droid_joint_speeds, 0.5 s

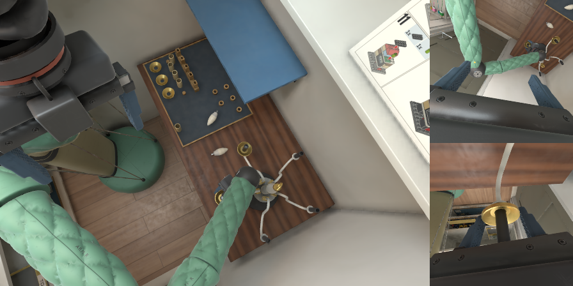R joints 92 50 -124 100 93 -86 -164, 658 -394 194, -41 -27 -87, 55 -84 1, 64. L joints 124 2 -71 91 126 -89 43, 465 -317 932, -6 -28 -96, 83 51 -20, 110. Torso joints 916. Base. Camera 601 -400 1215, 5 24 -97, 99 -11 2

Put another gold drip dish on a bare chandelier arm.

[-0.03, 0.00, 0.02, -0.01, -0.02, 0.00, 0.00, 0.27, 0.00, 0.00, 0.00, 0.00, 0.00, 0.00, 0.00, 0.00, -0.002, 0.000, 0.000, 0.000]
